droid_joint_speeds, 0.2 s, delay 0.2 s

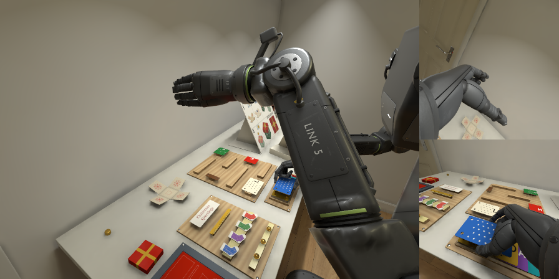R joints -19 28 -35 124 5 -44 57, 313 -32 849, -2 57 -82, 100 1 -1, 36, tips 12 5 104, 13 72 105, 5 37 59, -8 34 52, -18 33 47. L joints 5 48 7 144 22 -66 116, 492 261 1223, 74 -61 -27, -64 -77 -1, 81, tips 13 10 103, 18 -89 104, 3 -89 105, -11 -90 102, -24 -88 86. Torso joints 818. Base. Camera 233 619 1296, 49 -76 -42, -84 -55 2

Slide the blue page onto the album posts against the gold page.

[0.00, -0.01, 0.00, -0.03, -0.01, 0.02, 0.00, 0.73, 0.000, 0.000, 0.000, 0.000, 0.000, 0.000, 0.000, 0.000, 0.000, 0.000, 0.000, 0.000, 0.000, 0.000, 0.000, 0.00, 0.00, 0.00, 0.00, 0.00, 0.00, 0.00, 0.00, 0.000, 0.000, 0.000, 0.000, 0.000, 0.000, 0.000, 0.000, 0.000, 0.000, 0.000, 0.000, 0.000, 0.000, 0.000, 0.000, 0.000, 0.000, 0.00]
